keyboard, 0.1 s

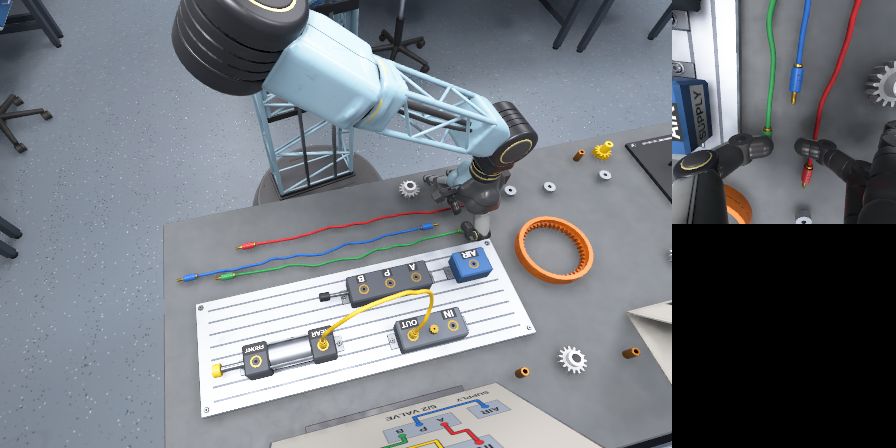R 276 765 460, 0 100 -1, -28 1 96, 24, tips 0 -25 158, 30 125 157, 0 23 160, -30 125 157. Base. Camera 781, -1 86 51, 100 2 0

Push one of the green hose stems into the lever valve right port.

> a1 w2 e1
